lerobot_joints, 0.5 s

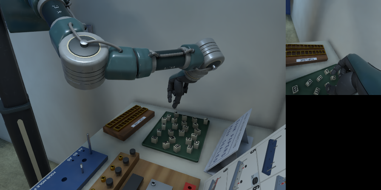R joints -1 56 7 81 94 -92 -77, 380 -416 140, -16 7 -98, 35 94 1, 15, tips 15 26 125, 15 67 125, 6 44 74, -10 40 66, -21 39 59. Torso joints 832. Base. Camera -39 -849 439, 51 76 -41, 82 -57 -2
{"j1.pos": -1.2, "j2.pos": 56.2, "j3.pos": 7.1, "j4.pos": 80.7, "j5.pos": 94.4, "j6.pos": -91.7, "j7.pos": -77.3, "grip.pos": 16, "thumb_x.pos": 15.4, "thumb_y.pos": 25.8, "thumb_z.pos": 124.5, "index_x.pos": 15.5, "index_y.pos": 67.4, "index_z.pos": 125.3, "middle_x.pos": 6.0, "middle_y.pos": 43.9, "middle_z.pos": 73.9, "ring_x.pos": -10.1, "ring_y.pos": 39.7, "ring_z.pos": 65.7, "little_x.pos": -21.0, "little_y.pos": 38.8, "little_z.pos": 59.3, "t1.pos": 831.8, "forward.pos": 0.0, "left.pos": 0.0, "turn_left.pos": 0.0}

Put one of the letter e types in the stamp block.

{"j1.pos": 2.7, "j2.pos": 51.2, "j3.pos": 1.4, "j4.pos": 67.1, "j5.pos": 90.0, "j6.pos": -89.1, "j7.pos": -89.9, "grip.pos": 16, "thumb_x.pos": 15.3, "thumb_y.pos": 25.8, "thumb_z.pos": 124.5, "index_x.pos": 14.8, "index_y.pos": 67.8, "index_z.pos": 125.4, "middle_x.pos": 6.0, "middle_y.pos": 43.9, "middle_z.pos": 73.9, "ring_x.pos": -10.2, "ring_y.pos": 39.8, "ring_z.pos": 66.1, "little_x.pos": -21.4, "little_y.pos": 38.8, "little_z.pos": 60.0, "t1.pos": 831.8, "forward.pos": -0.1, "left.pos": 0.0, "turn_left.pos": 0.0}
